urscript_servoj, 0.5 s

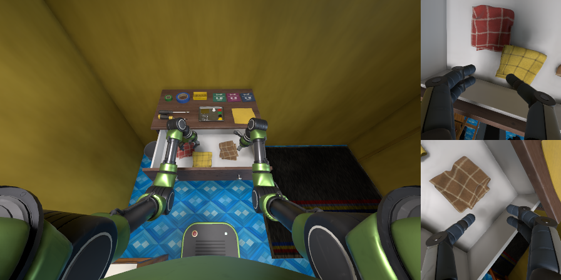R joints 2 19 89 19 -113 34, 631 -211 162, 47 -6 -88, 72 -54 42, 55, tips 0 -37 146, 12 35 146, -12 36 146. L joints -6 19 89 28 -96 110, 591 139 163, 3 18 -98, 16 -97 -17, 53, tips 0 36 145, 12 -35 147, -12 -35 147. Torso joints 706. Base. Head 0 54. Camera 108 0 921, 58 0 -81, 0 -100 0
servoj([0.0330, 0.3253, 1.5464, 0.3347, -1.9676, 0.5950]) # right
rq_move(143) # right
set_thumb([0.000, -0.037, 0.146]) # right
set_index([0.012, 0.035, 0.146]) # right
set_middle([-0.012, 0.036, 0.146]) # right
servoj([-0.1074, 0.3273, 1.5616, 0.4933, -1.6715, 1.9227]) # left
rq_move(147) # left
set_thumb([0.000, 0.036, 0.145]) # left
set_index([0.012, -0.035, 0.147]) # left
set_middle([-0.012, -0.035, 0.147]) # left
set_torso([0.706])
set_base([0.000, 0.000, 0.0000])
set_head([-0.0008, 0.9479])

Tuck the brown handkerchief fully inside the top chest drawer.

servoj([-0.0297, 0.3236, 1.5010, 0.0724, -1.9487, 0.1867]) # right
rq_move(142) # right
set_index([0.012, 0.036, 0.146]) # right
rq_move(146) # left
set_thumb([0.000, 0.035, 0.145]) # left
